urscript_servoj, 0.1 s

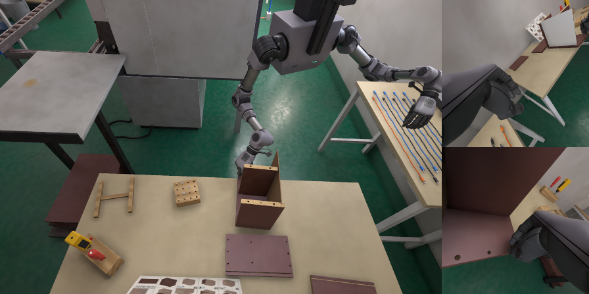R joints -17 10 107 -28 -76 73, 346 -414 802, 2 -3 -100, 43 -90 4, 2, tips 15 38 124, 21 55 125, 5 54 125, -12 43 56, -28 40 51. L joints 22 49 111 82 -82 -23, 514 349 1091, 9 -17 -98, -64 74 -19, 19, tips 15 -30 124, 22 -64 126, 5 -64 125, -12 -65 122, -32 -65 109. Torso joints 497. Base. Camera 872 -797 1855, -56 25 -79, 37 93 3
servoj([-0.2887, 0.1681, 1.8623, -0.4804, -1.3179, 1.2655]) # right
rq_move(249) # right
set_thumb([0.015, 0.038, 0.124]) # right
set_index([0.021, 0.055, 0.125]) # right
set_middle([0.005, 0.054, 0.125]) # right
set_ring([-0.012, 0.043, 0.056]) # right
set_little([-0.028, 0.040, 0.051]) # right
servoj([0.3817, 0.8594, 1.9397, 1.4364, -1.4373, -0.4037]) # left
rq_move(203) # left
set_thumb([0.015, -0.030, 0.124]) # left
set_index([0.022, -0.064, 0.126]) # left
set_middle([0.005, -0.064, 0.125]) # left
set_ring([-0.012, -0.065, 0.122]) # left
set_little([-0.032, -0.065, 0.109]) # left
set_torso([0.497])
set_base([0.000, 0.000, 0.0000])

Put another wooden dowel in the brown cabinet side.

servoj([-0.2907, 0.1730, 1.8859, -0.4739, -1.3367, 1.2572]) # right
rq_move(217) # right
set_thumb([0.015, 0.031, 0.124]) # right
set_index([0.022, 0.063, 0.125]) # right
set_middle([0.005, 0.063, 0.125]) # right
set_ring([-0.012, 0.042, 0.059]) # right
set_little([-0.028, 0.039, 0.053]) # right
set_thumb([0.015, -0.029, 0.125]) # left
set_ring([-0.012, -0.064, 0.122]) # left
set_base([0.000, 0.000, 0.0004])
